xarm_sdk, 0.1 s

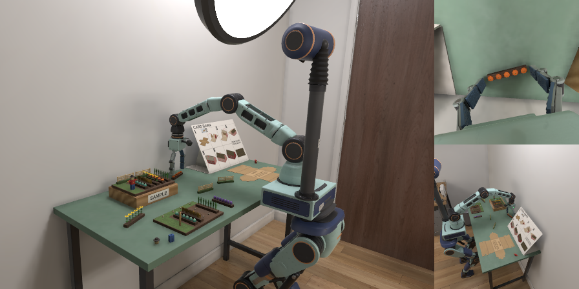R 679 66 38, 0 0 -100, -34 94 0, 115. Base. Camera -480 1224 554, 59 -77 -22, -79 -62 3
arm.set_servo_cartesian([679.3, 66.1, 38.3, -179.8, 0.0, -160.2])
arm.set_gripper_position(706)
base.move(0.0, 0.0, 0.0)

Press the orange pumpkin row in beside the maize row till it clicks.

arm.set_servo_cartesian([679.0, 66.4, 29.6, -179.8, 0.1, -160.2])
base.move(-0.1, 0.2, 0.0)
